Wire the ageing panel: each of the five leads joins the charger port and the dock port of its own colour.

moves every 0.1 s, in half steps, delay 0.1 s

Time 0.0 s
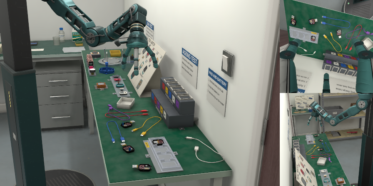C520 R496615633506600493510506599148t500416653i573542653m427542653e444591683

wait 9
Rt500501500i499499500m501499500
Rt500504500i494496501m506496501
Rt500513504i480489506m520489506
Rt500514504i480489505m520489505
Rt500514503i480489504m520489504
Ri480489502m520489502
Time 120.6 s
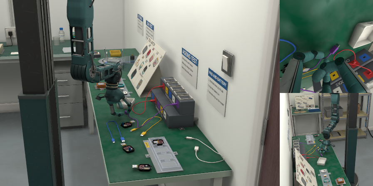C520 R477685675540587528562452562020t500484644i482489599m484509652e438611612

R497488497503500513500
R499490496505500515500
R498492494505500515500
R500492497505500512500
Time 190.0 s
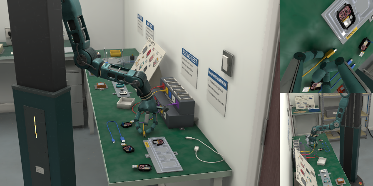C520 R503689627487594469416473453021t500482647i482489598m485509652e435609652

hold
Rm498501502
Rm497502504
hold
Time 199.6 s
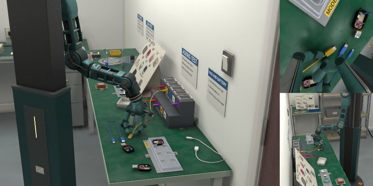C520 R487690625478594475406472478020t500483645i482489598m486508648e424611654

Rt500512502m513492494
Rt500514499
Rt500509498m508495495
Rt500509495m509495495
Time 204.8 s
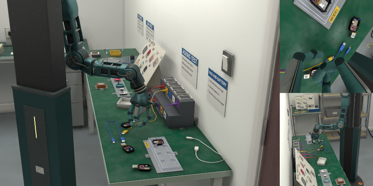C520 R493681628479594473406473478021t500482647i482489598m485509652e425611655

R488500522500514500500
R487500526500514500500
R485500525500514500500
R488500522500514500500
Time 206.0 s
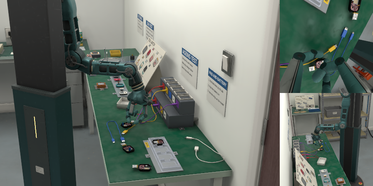C520 R488681637474594478404473495021t500482647i482489598m485509652e421611657

R476518488500504500500
R473522487500504500500
R476522488500504500500
R483522493
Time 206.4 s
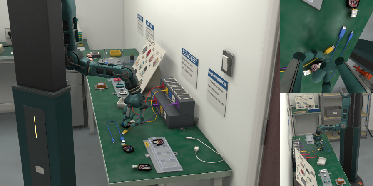C520 R483685634474594479404473498021t500482647i482489598m485509652e418611657

R492522498
R498520499
R501516498
R501512498
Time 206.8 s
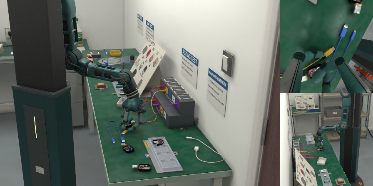C520 R481689634473594479404472499021t500482647i482489598m485509652e417611657

R501512498m500500501
R502512499m499500503
Rm500500503
Rm501499503
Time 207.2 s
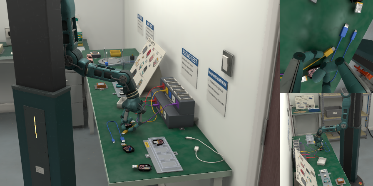C520 R481690634473594479404472498021t500482647i482489598m485508651e418611657

hold
R503512497498502499500t500511500
Rt500513500m515491492
Rt500511500m517490490
Rt500504500m516491490
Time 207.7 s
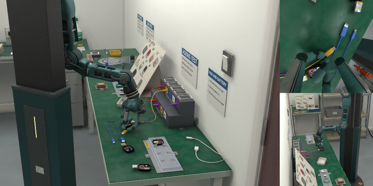C520 R481689634473594480404472499014t500490647i482489598m487508651e418611657

Rt500504498m510494493
Rt500506495m512493492
Rm513493491
Rt500505495m513492490
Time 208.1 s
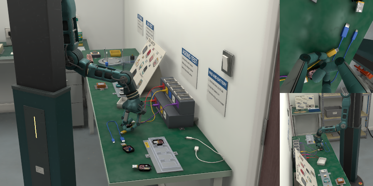C520 R481690634473594479404472499007t500493647i482489598m494504648e418611657

Rt500506495m514492490
Rt500508494m514492490
hold
hold
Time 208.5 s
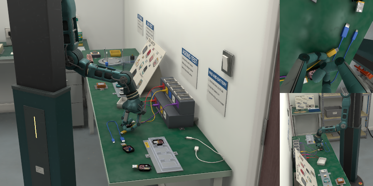C520 R481691634473594479404472499007t500492646i482489598m494504647e418611657

R501498498
R501492498
R501484498
R500476500t500504500m514492490
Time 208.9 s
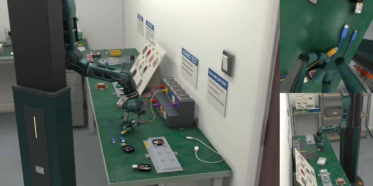C520 R482689633473594479404472499007t500492646i482489598m494503647e418611657

R500468500t500507498m514492489
R499464502t500511496m514492489
R500466500t500513492
R500472500
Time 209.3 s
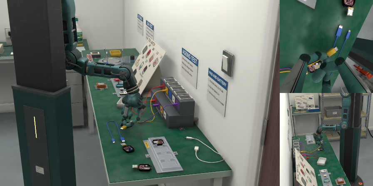C520 R481683634473594479404473499006t500493647i482489598m494503647e416611657

R500484500t500511492m515491488
R500494500
hold
hold
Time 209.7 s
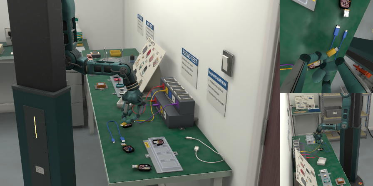C520 R481680634473594479404473499006t500493647i482489598m494503647e415611657

R501490504500490500500
R500478508500478500500
R501470511500472500500
R503466513502468501500
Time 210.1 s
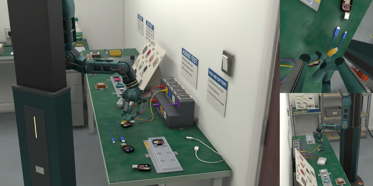C520 R482677635476594476404473489006t500493647i482489598m494503647e414611657

R505464514502464501500
R505464514502462501500
R507468514501462498500
R510470517501462498500
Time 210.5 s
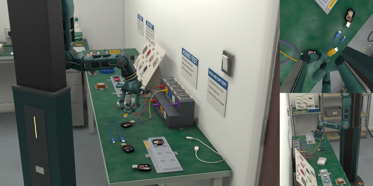C520 R483669637483594471411473464006t500493647i482489598m494503647e412611658

R512472518502462501500
R514474518501464502500
R514478516502464501500
R516480517502462501500
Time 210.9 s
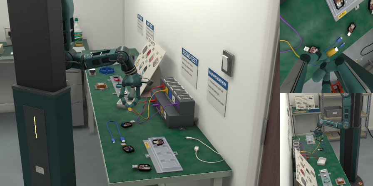C520 R486663641492594468424473440006t500493647i482489598m494503647e412611658

R516482519502462501500
R513484520502462501500
R513486520502464501500
R515490521500464500500
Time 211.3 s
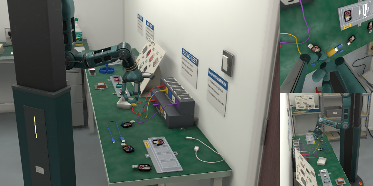C520 R489659645501595468445474421006t500493647i482489598m494503647e414611657

R515494523502464501500
R512498524502462501500
R512500524502462501500
R512502526502462501500
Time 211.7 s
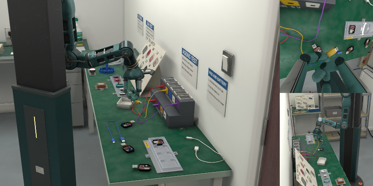C520 R492658650510595470469475408006t500493647i482489598m494503647e416611657

R512506526502464501500
R512508524502464501500
R512510526502462501500
R512514526502462501500
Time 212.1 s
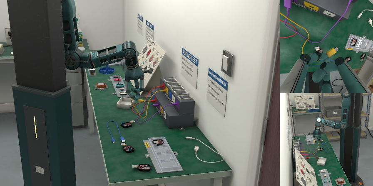C520 R495659656517595475496476403006t500493647i482489598m494503647e419611657

R512518526502462501500
R514522526502462501500
R514526526502462501500
R514528526502464501500
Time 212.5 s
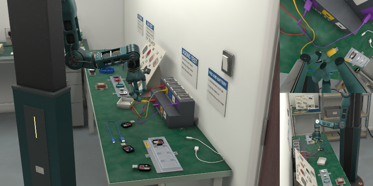C520 R498664662523596482524477406006t500493647i482489598m494503647e423611657

R514534526502464501500
R518536527502464501500
R519538524501466502500
R517538521502470501500
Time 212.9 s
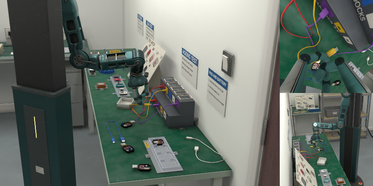C520 R502671668526596490548478415006t500493647i482489598m494503647e428610658

R518536519500474500500
R519534515500480500500
R518528511500486500500
R516520508502490501500
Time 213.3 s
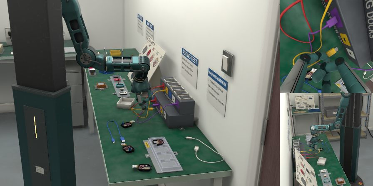C520 R506679672527596495562478425006t500493647i482489598m494503647e435609658

R517510507
R517504505
R512500503
hold
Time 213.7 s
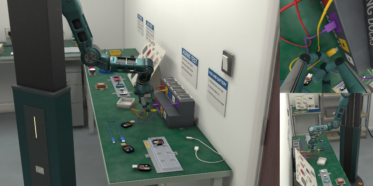C520 R509681673527596496565479427006t500493647i482489598m494503647e440608659

hold
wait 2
R514498502502500501500
R526498503504502501500
R522498502
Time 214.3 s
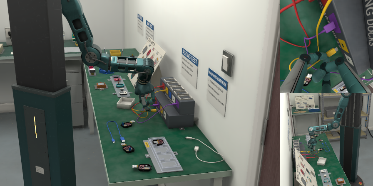C520 R510681673527596497565479427006t500493647i482489598m494503647e442607659

R512500501
R506500502
R504498501501500498500
R504498501
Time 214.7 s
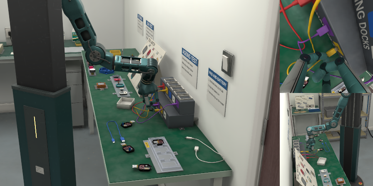C520 R514681674527596498564480426006t500493647i482489598m494503647e446606659

R506500502
R510500503
R510500503
R508498502
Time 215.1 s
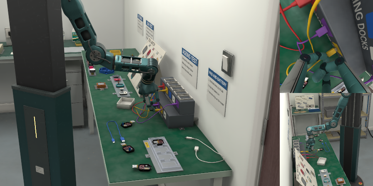C520 R515681674527596498564480426006t500493647i482489598m494503647e447605659

hold
hold
hold
R510498501
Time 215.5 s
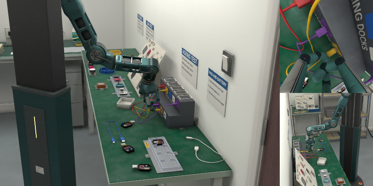C520 R515681674527596498564480426006t500493647i482489598m494503647e447605659

R514498502
R516498502
R518496503
R522496504
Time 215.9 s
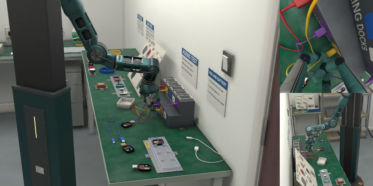C520 R515681674526596498564481426007t500493647i482489598m494503647e448605659

R524496504
R526494505
R526496505
R526496505
